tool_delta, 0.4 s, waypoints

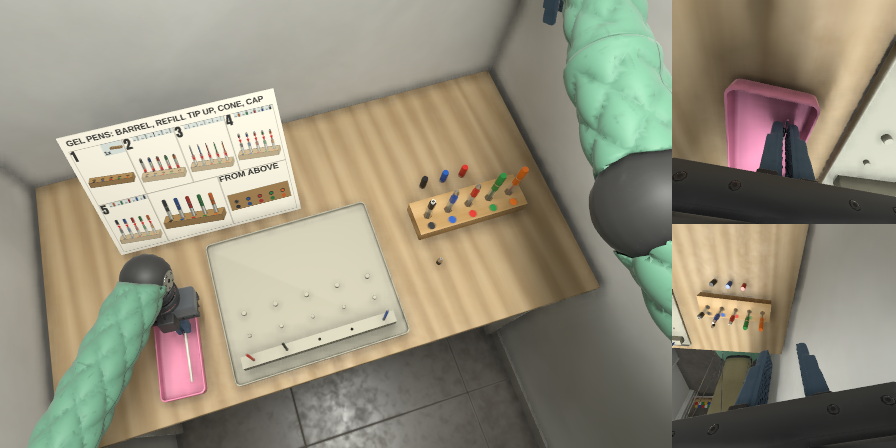R 381 654 655, 19 95 -24, 78 0 63, 30. L -321 1039 181, 5 97 -24, 98 0 21, 5. Base. Camera 1068, 0 93 37, 100 0 0

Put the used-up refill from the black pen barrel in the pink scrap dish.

R500500500 L502500508500505500515 B500500500
